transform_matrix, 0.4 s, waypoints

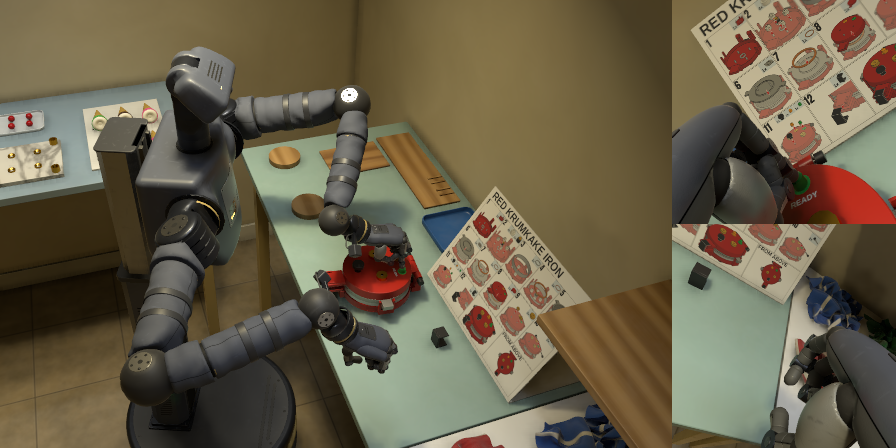R 446 -397 184, 0 1 -100, 98 18 1, 12, tips 18 28 107, 17 66 108, 7 43 74, -10 40 66, -21 39 59. L 530 -24 102, 38 -1 -93, -90 -26 -36, 0, tips 22 -44 80, 17 -48 124, 6 -43 74, -10 -40 67, -22 -38 60. Base. Camera 373 -1249 1295, 0 75 -66, 100 4 4
right matrix: -0.177 0.984 0.004 0.446 0.984 0.177 0.007 -0.397 0.006 0.005 -1.000 0.184; gripper: 0.012; thumb: 0.018 0.028 0.107; index: 0.017 0.066 0.108; middle: 0.007 0.043 0.074; ring: -0.010 0.040 0.066; little: -0.021 0.039 0.059
left matrix: 0.239 -0.895 0.376 0.530 -0.966 -0.260 -0.006 -0.024 0.103 -0.362 -0.927 0.102; gripper: 0.000; thumb: 0.022 -0.044 0.080; index: 0.017 -0.048 0.124; middle: 0.006 -0.043 0.074; ring: -0.010 -0.040 0.067; little: -0.022 -0.038 0.060
base: 0.000 0.000 0.000

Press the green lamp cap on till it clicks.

right matrix: -0.177 0.984 -0.001 0.450 0.984 0.177 0.007 -0.398 0.008 0.000 -1.000 0.182; thumb: 0.018 0.027 0.107; index: 0.018 0.067 0.108; middle: 0.007 0.043 0.073; little: -0.021 0.038 0.059
left matrix: 0.168 -0.926 0.339 0.527 -0.982 -0.188 -0.027 -0.023 0.089 -0.328 -0.941 0.136; thumb: 0.022 -0.045 0.081; middle: 0.006 -0.044 0.075; ring: -0.010 -0.040 0.066
